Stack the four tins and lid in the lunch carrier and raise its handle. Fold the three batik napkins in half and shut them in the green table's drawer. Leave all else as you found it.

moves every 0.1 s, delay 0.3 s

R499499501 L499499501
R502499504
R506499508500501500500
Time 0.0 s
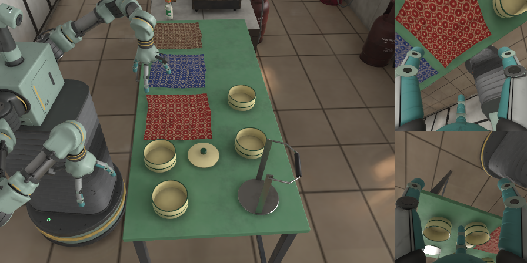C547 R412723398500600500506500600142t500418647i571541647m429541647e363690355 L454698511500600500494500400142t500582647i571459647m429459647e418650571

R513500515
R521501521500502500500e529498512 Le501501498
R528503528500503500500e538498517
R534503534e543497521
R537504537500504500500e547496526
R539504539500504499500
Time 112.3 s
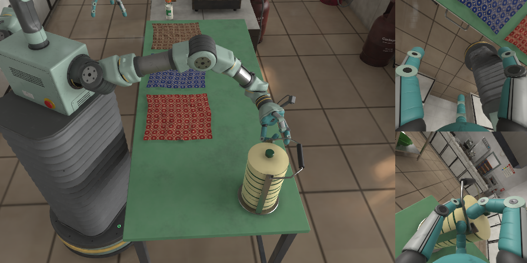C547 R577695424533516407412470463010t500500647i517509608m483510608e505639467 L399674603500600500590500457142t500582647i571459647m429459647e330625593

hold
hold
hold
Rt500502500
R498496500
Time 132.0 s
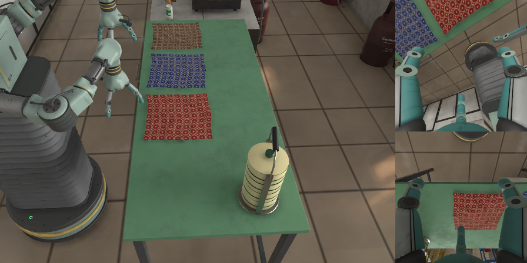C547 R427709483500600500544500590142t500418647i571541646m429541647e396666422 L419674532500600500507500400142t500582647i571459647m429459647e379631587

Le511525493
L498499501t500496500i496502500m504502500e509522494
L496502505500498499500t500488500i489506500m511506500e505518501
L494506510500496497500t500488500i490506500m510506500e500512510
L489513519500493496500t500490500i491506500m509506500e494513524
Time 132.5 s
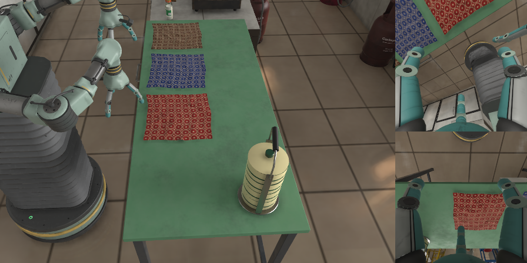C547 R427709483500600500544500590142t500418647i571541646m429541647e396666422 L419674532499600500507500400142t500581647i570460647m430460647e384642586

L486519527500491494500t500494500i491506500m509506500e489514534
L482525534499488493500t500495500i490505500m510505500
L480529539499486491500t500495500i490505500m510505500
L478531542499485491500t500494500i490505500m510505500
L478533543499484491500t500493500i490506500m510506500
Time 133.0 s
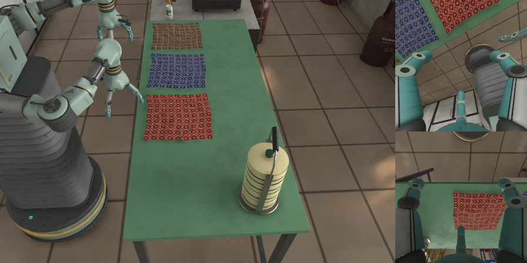C547 R427709483500600500544500590142t500418647i571541646m429541647e396666422 L416679539505600500516499401111t500566647i554469647m446469647e381648596

L479533543498484490500t500492500i490506500m510506500
L479534542498484490500t500491500i490506500m510506500
L479534542498484490500t500491500i490506500m510506500
L479535541497484490500t500491500i489506500m511506500
L480536541497484490500t500490500i489506500m511506500e458540537
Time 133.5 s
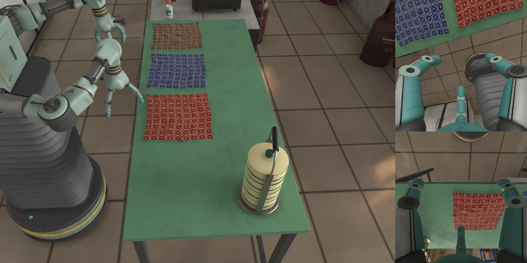C547 R427709483500600500544500590142t500418647i571541646m429541647e396666422 L408693556519598501536493407081t500555647i539477647m461477647e371662615

L481536540496484490500t500488500i495503500m505503500
L482536540495484490500t500488500i495503500m505503500
L482537540495484489500t500487500
L482538540494484489500t500496499i493504498m507504498
L482538540494483488500t500489496i483510493m517510493
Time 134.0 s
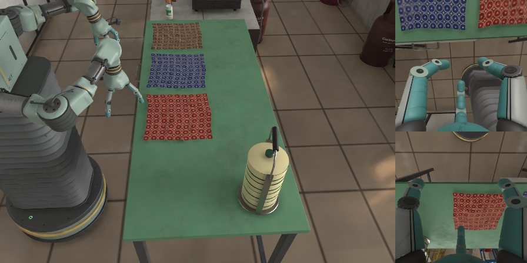C547 R427709484500600500544500590142t500418647i571541646m429541647e396666422 L402706572531595502553484417054t500540647i528484647m472484647e353677630

L483538539493483488500t500497500i501500500m499500500
L484539538493483488500i505497502m495497502
L485540538492483488500
L486540537491483488500i504498501m496498501
L488539535490484487500
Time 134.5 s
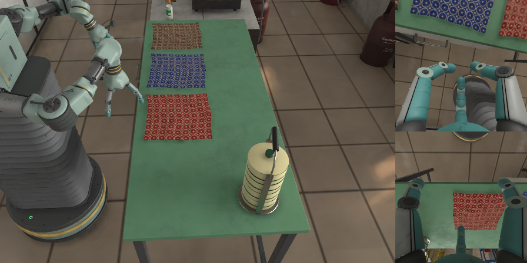C547 R427709484500600500544500590142t500418647i571541646m429541647e396666422 L395722588545589503567468433031t500528646i519489645m481489645e325686642

L490536531490485487500
L494528518491490490500e475488503
L497518507493494493500e483507500
L498510503496497496500e483526497
L496507507498496498500e479532496
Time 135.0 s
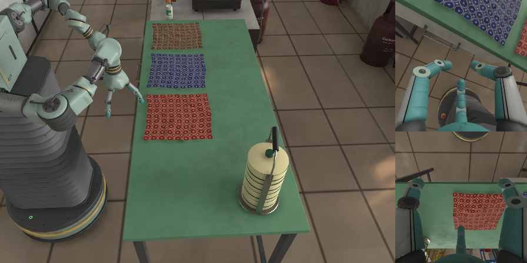C547 R427709484500600500544500590142t500418647i571541646m429541647e396666422 L391739604560580504573447456042t500529647i525486647m475486647e304676647

L495505509498496498500e477537493
L495504508498496498500e478540490
L496504507498497498500e478543488
L496505507499497498500e480542486
L497505506498497498500e482539486
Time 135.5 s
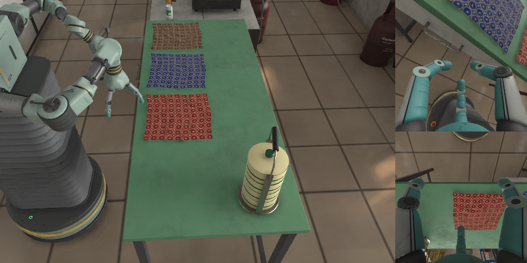C547 R427709484500600500544500590142t500418647i571541646m429541647e396666422 L391743606564577503572442462042t500529647i525486647m475486647e297687645

L497505505498497497500e485534485
L498505505498497497500e487530486
L498508507497496496500e483536481
L498516513494493493500e474555466
L497524518490489490500e467566453
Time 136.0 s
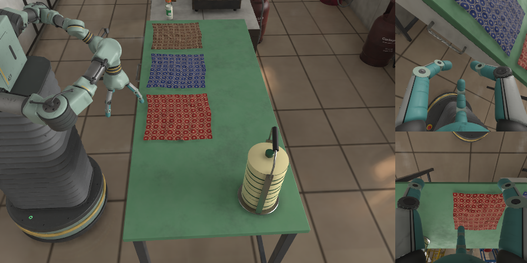C547 R427709484500600500544500590142t500418647i571541646m429541647e396666422 L390745608566575503572439466042t500529647i525486647m475486647e289702639

L498529522488487488500e466567445
L499530522487486487500
L501530520486486487500
L504529517487487488500
L509529515489490491500
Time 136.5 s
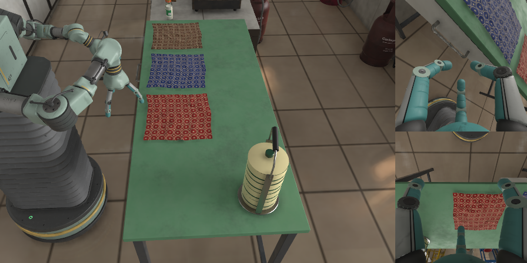C547 R427709484500600500544500590142t500418647i571541646m429541647e396666422 L390753614573568504568428482042t500529647i525486647m475486647e277724623

L513527513493494493500
L514523510
L512517507
hold
L503503501500499500500
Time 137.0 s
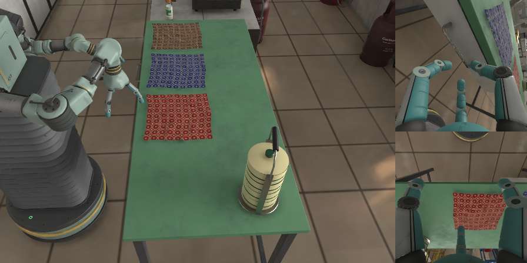C547 R427709484500600500544500590142t500418647i571541646m429541647e396666422 L393765621581558505558419503042t500529647i525486647m475486647e276735610

hold
hold
L499498499
hold
hold
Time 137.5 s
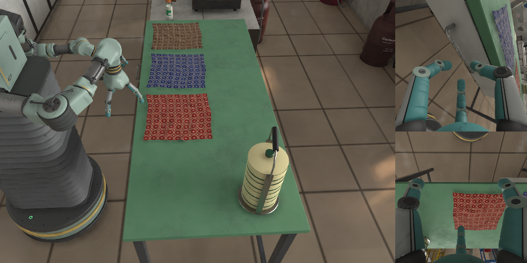C547 R427709484500600500544500590142t500418647i571541646m429541647e396666422 L396768623582557506557418504042t500529647i525486647m475486647e278737610

hold
L498496499
hold
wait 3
L501500499
L504502499
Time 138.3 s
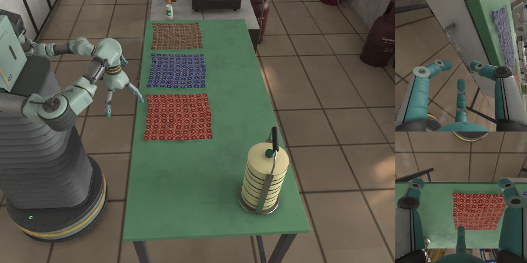C547 R427709484500600500544500590142t500418647i571541646m429541647e396666422 L395768623582557506557418504042t500529647i525486647m475486647e277737610

L508505500
L512508501
L514510501
L516511502
L516512501
L517512501
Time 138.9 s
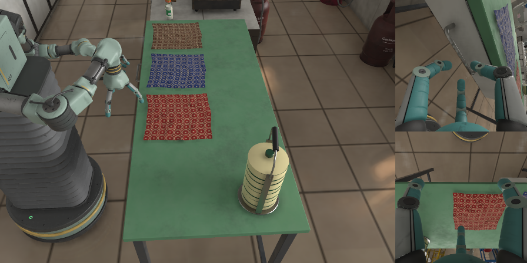C547 R427709484500600500544500590142t500418647i571541646m429541647e396666422 L399770623582557506557418504042t500529647i525486647m475486647e281738609

L516512501
L516511501
L517511501
L517511500
L517511500
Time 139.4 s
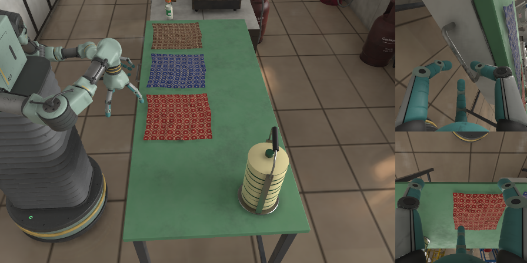C547 R427709484500600500544500590142t500418647i571541646m429541647e396666422 L406776624582557506557418504042t500529647i525486647m475486647e288740608

L516509500
L513507500
L509505500
hold
hold
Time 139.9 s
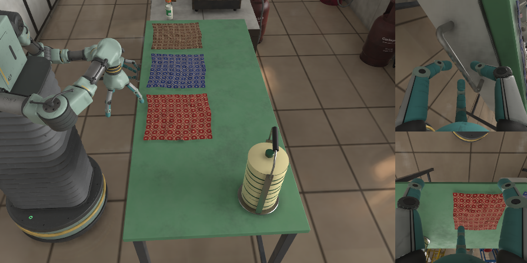C547 R427709484500600500544500590142t500418647i571541646m429541647e396666422 L413781625582557506557418504042t500529647i525486647m475486647e295742607

L500499500
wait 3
L499498499t500494500i496502500m504502500
hold
Lt500494500i496502500m504502500
Lt500494500i496502500m504502500
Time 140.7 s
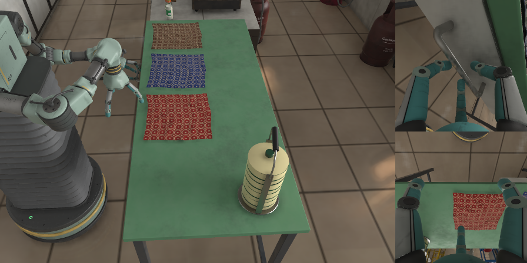C547 R427709484500600500544500590142t500418647i571541646m429541647e396666422 L414782625582557506557418504042t500529647i525486647m475486647e297742607

Lt500494500i496502500m504502500
Lt500494500i496503500m504503500
Lt500494500i496503500m504503500
Lt500494500i496503500m504503500
Lt500494500i495502500m505502500
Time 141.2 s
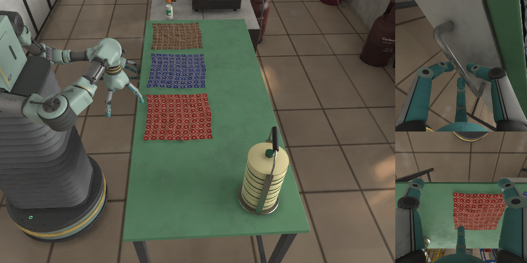C547 R427709484500600500544500590142t500418647i571541646m429541647e396666422 L414782625582557506557418504024t500518647i519489647m481489647e297742607

Lt500499500i495502500m505502500
Lt500500499i495502500m505502500
Li495503500m505503500
Li495503500m505503500
Li495503500m505503500
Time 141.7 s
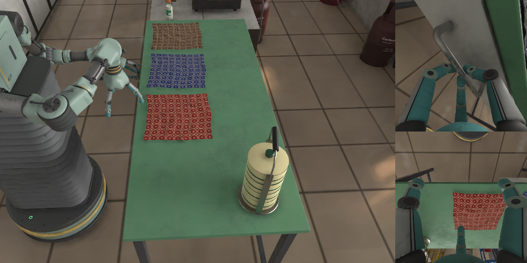C547 R427709484500600500544500590142t500418647i571541646m429541647e396666422 L414782625582557506557418504012t500514647i512492647m488492647e297742607

Li495504499m505504499
Lt500498499i498502498m502502498
Lt500488494i486509490m514509490
Lt500478488i475515480m525515480
Lt500473482i469519471m531519471
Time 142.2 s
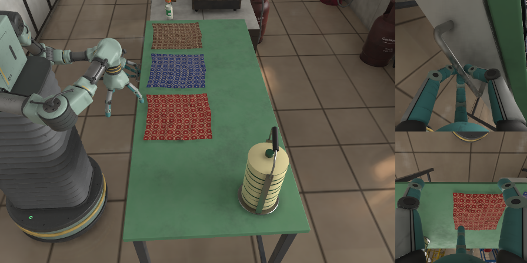C547 R427709484500600500544500590142t500418647i571541646m429541647e396666422 L414782625582557506557418504006t500515647i508495647m492495647e297742607

Lt500475483i470518472m530518472
Lt500475484
Li471517473m529517473
hold
hold
L496496499
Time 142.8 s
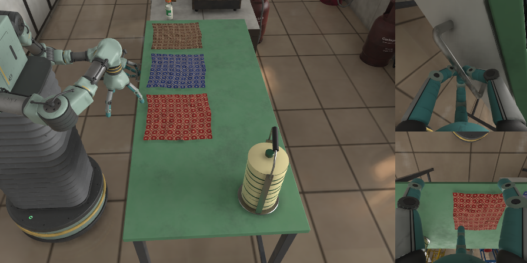C547 R427709484500600500544500590142t500418647i571541646m429541647e396666422 L415782625582557506557418504000t500511645i505497645m495497645e297742607

L495496499
L493496499
L490496499
L488496499
L486496498
L485496498
L485496498
L486496498
L486496499
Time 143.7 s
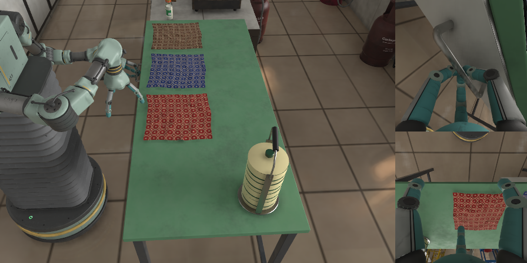C547 R427709484500600500544500590142t500418647i571541646m429541647e396666422 L413782625582557506557418504000t500511646i505497645m495497645e295742607

L486496499
L486496499
L486496499
L487496499
hold
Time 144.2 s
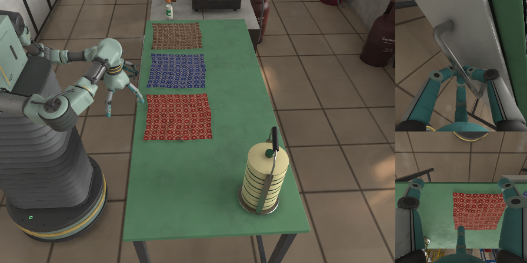C547 R427709484500600500544500590142t500418647i571541646m429541647e396666422 L410782624582557506557418504000t500511646i505497645m495497645e292742607

L491496499
hold
L493496499
hold
hold
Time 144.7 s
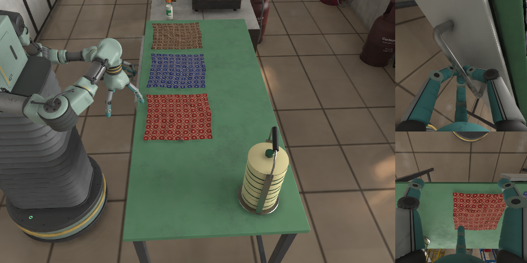C547 R427709484500600500544500590142t500418647i571541646m429541647e396666422 L408782624582557506557418504000t500511646i505497645m495497645e291742607

L491496499
L488496499
L483496498
L477496498
L471496498
L467496497501501500500
L466496497
L466496497
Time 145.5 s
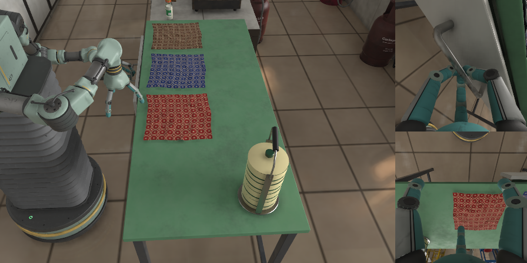C547 R427709484500600500544500590142t500418647i571541646m429541647e396666422 L405782624582557506557418504000t500511646i505497645m495497645e286741606

L466496497
L466496497
L465496497
L465496497
L465496497
